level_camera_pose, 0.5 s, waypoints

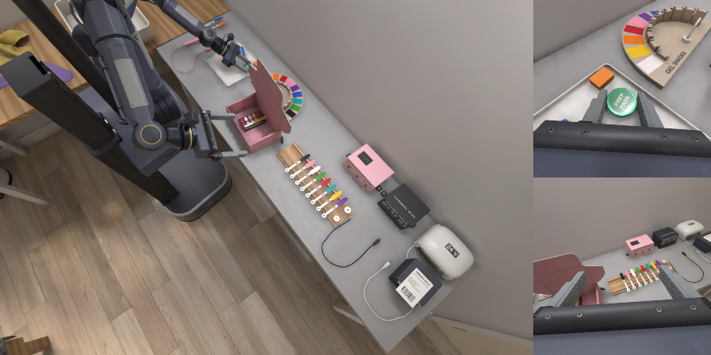R -82 634 357, 85 45 28, 31 3 -95, 110. L -96 1042 980, 79 57 -23, -27 -1 -96, 44. Base. Camera 1063, 0 94 34, 100 0 0
R479659339585545528531503405110 L476760495579557477473499404044 B500500500

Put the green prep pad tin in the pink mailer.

L475749489579559480476499403041
